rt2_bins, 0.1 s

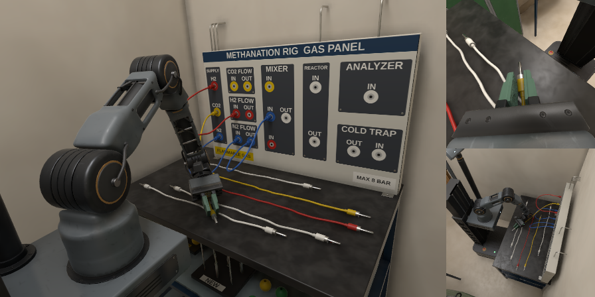R 381 -5 28, -53 -66 -53, -78 63 -1, 14. Base. Camera -157 -483 485, 74 57 -35, 58 -81 -10

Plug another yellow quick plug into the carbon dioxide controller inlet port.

0 129 128 139 128 131 138 254 128 128 128
